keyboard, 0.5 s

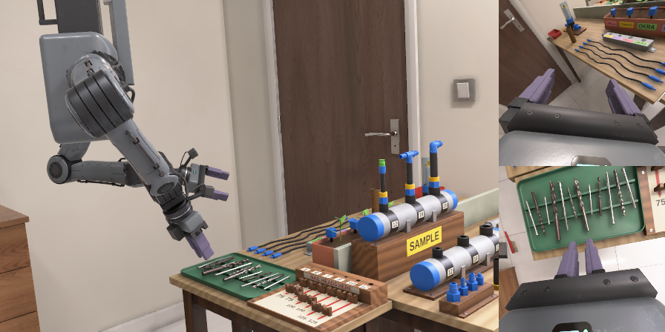R -143 414 1327, 35 89 30, 62 2 -78, 17. L -106 337 1776, 92 35 17, -3 50 -87, 94. Base. Camera 1294, -1 15 99, 100 7 0

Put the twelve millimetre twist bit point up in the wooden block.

R> d8 f3 w34 k10 e1 j13
